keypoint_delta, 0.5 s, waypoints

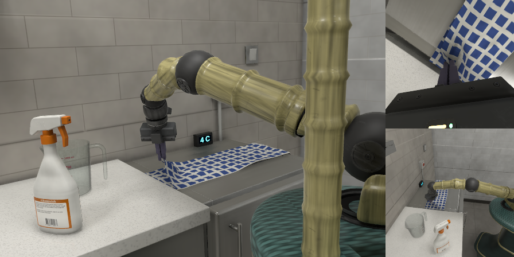R -119 328 1114, 3 96 29, 99 0 -11, 2. Camera 401, -1 21 98, 100 5 0

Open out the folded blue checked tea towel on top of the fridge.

R625403452496501497482506484
